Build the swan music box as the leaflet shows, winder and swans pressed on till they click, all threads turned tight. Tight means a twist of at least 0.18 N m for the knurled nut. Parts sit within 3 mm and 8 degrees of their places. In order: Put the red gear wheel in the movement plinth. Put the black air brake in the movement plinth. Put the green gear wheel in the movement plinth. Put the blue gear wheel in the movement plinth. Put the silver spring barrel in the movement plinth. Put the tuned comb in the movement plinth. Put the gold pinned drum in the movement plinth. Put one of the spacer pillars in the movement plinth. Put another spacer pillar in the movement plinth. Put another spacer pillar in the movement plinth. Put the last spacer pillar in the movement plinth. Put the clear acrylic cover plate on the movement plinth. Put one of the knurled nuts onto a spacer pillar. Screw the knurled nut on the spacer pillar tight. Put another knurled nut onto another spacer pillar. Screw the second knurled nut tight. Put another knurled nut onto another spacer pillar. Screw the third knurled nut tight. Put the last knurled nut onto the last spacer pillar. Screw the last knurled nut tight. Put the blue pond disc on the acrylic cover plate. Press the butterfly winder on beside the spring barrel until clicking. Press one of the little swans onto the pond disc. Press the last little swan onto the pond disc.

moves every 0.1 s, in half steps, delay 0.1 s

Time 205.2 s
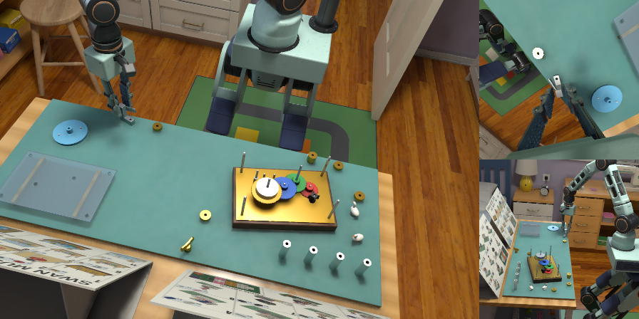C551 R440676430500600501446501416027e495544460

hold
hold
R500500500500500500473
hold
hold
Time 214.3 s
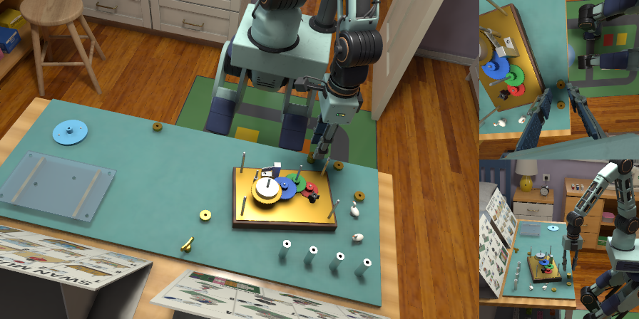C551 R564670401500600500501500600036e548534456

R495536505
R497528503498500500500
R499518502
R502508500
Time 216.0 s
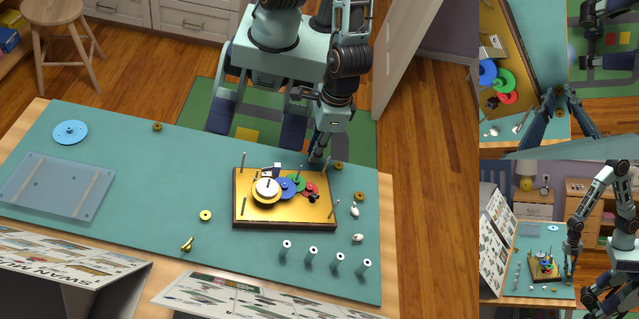C551 R563678402500600500501500600022e550536451

R493442496
R485436489
R471436482
R456438471
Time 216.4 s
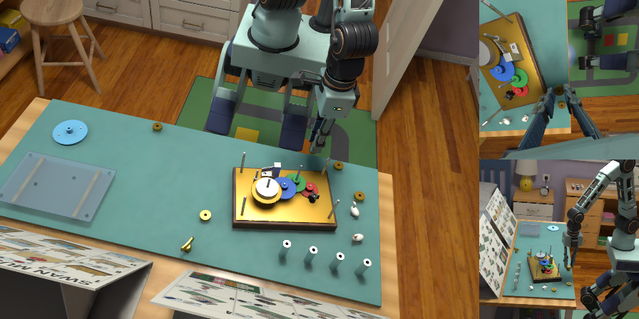C551 R561665400500600499501501600022e546533459

R439448459
R426456448
R419464443
R416464442500500502500
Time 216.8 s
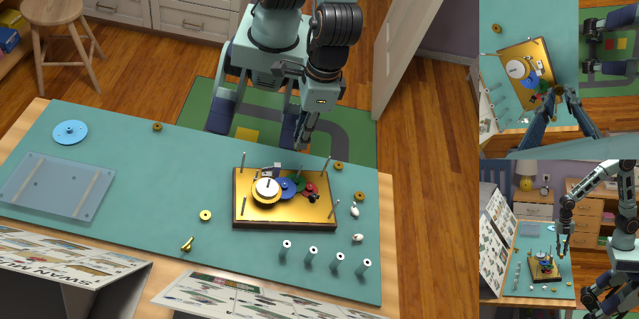C551 R547654391501600500501500600022e542532462

R417466444
R421472447
R438500457
R458530471
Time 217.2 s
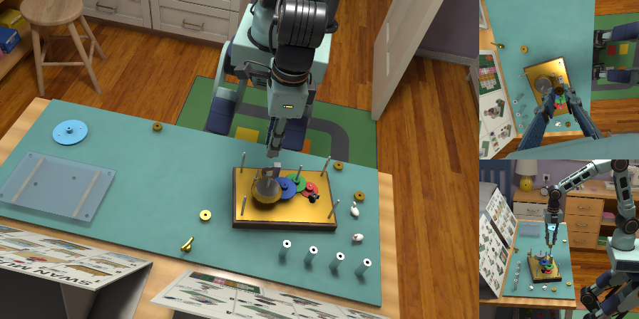C551 R529648379500600500501500600022e539534456

R478538487
R495528495
R500516500
R502508501
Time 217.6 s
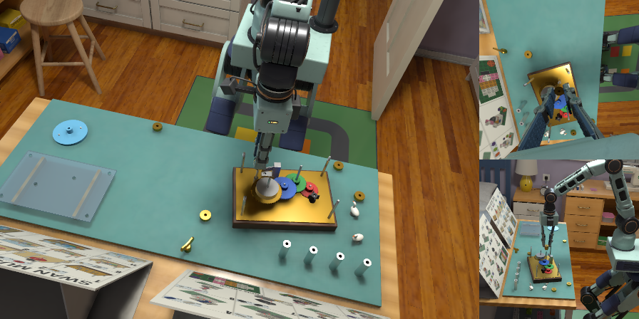C551 R525654377500600500501500600022e538536449

hold
R500500500
hold
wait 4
R500502500498500500500
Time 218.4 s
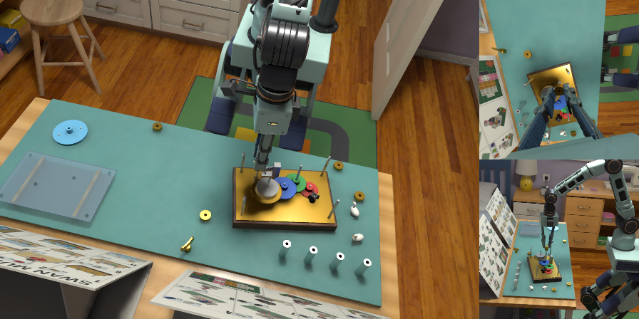C551 R525655377500600500501500600022e538536449

R500504502
R500506502498500499500
R500506500498500499500
R500508500498500500500
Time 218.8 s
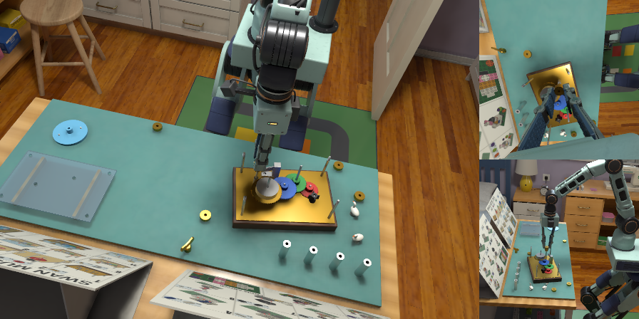C551 R525656377500600498501502600022e538536449

R502510500
R500516502
R500522500
R500526500
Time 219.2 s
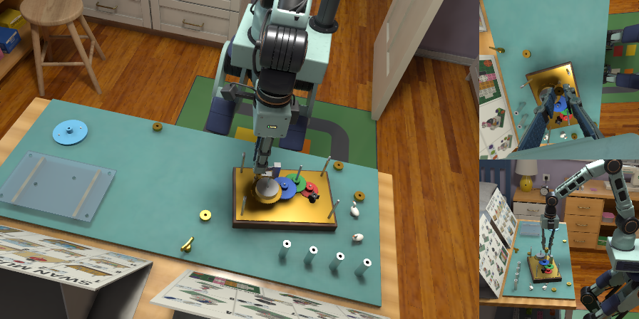C551 R525659377500600498501502600022e538537449

R500528500
R500520500
R500510500
hold
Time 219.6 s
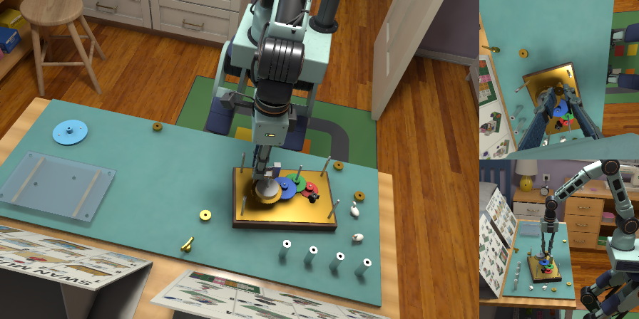C551 R525664377500600498501502600022e538538445

hold
hold
R500500500500500500510
R500500500500500500507
hold
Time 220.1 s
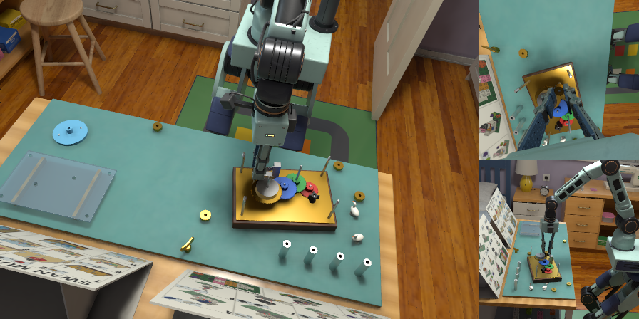C551 R525664377500600498501502600022e538538445

hold
R500488500
R500470500
R501452496
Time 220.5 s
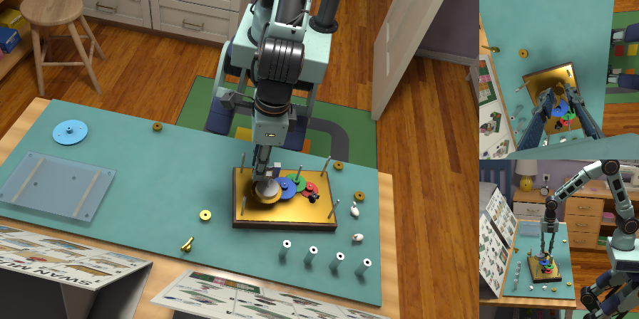C551 R525663377500600498501502600029e538538446

R505442486
R514454466
R525478434502500500500
R532502412
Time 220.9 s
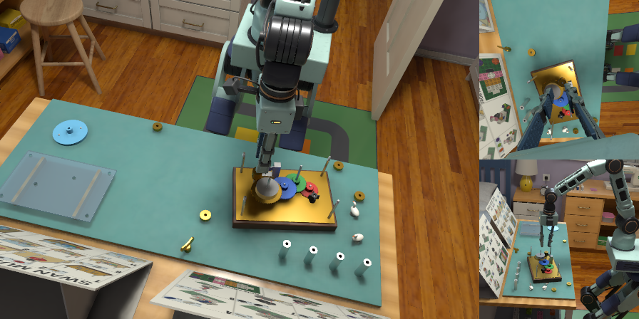C551 R526653375500600497501503600029e538536449

R535512405502500500500
R535514405
R536516403500500500500
R532520412
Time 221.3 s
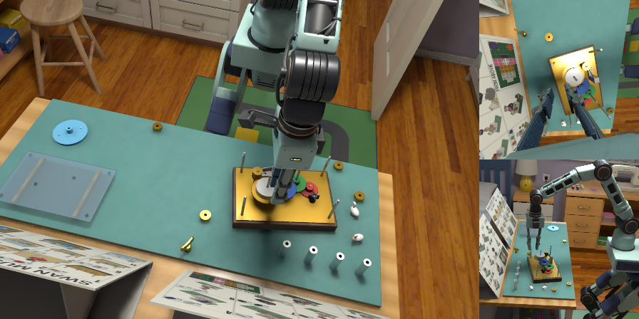C551 R534654353500600500501500600029e541546433

R526530428
R517532453
R510530475
R504520491
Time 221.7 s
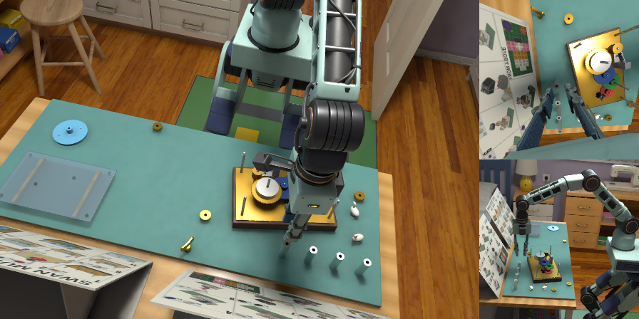C551 R539659337500600500501500600029e543558419

R500510498
R498504500500500500500
hold
R500500500
